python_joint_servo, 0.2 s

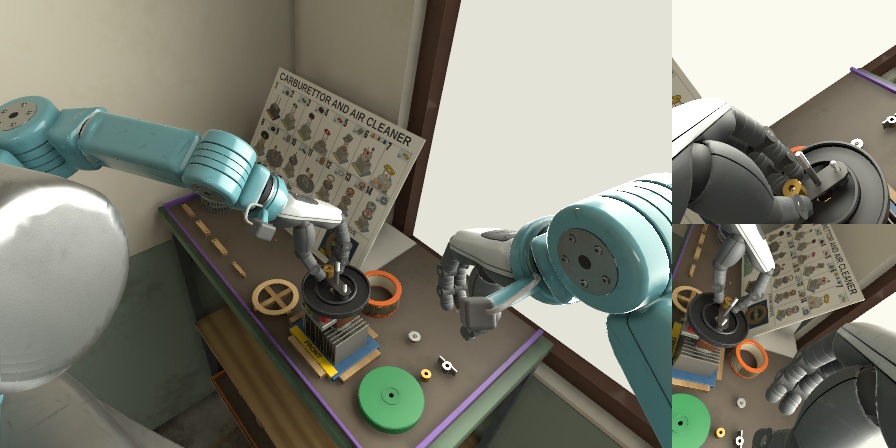R joints 142 80 -84 121 112 -88 15, 400 -304 265, 0 0 -100, 84 54 0, 23, tips 15 28 124, 23 65 125, 7 65 126. L joints 119 13 -87 102 76 -63 71, 485 -110 167, -8 -23 -97, -86 50 -5, 11, tips 16 -35 124, 23 -62 125, 6 -61 125. Torso joints 197. Base. Camera 82 -282 620, 71 28 -64, 40 -92 4
right.servo_j([2.485, 1.404, -1.463, 2.115, 1.955, -1.529, 0.265])
right.gripper.move(0.023)
right.move_thumb(0.015, 0.028, 0.124)
right.move_index(0.023, 0.065, 0.125)
right.move_middle(0.007, 0.065, 0.126)
left.servo_j([2.074, 0.220, -1.519, 1.778, 1.318, -1.105, 1.236])
left.gripper.move(0.011)
left.move_thumb(0.016, -0.035, 0.124)
left.move_index(0.023, -0.062, 0.125)
left.move_middle(0.006, -0.061, 0.125)
torso.move(0.197)
base.move(0.000, 0.000, 0.000)

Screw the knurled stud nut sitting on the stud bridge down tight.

right.servo_j([2.486, 1.405, -1.462, 2.114, 1.956, -1.530, 0.264])
left.servo_j([2.158, 0.085, -1.559, 1.802, 1.201, -1.396, 1.803])
left.gripper.move(0.012)
left.move_index(0.023, -0.061, 0.125)
left.move_middle(0.006, -0.062, 0.124)
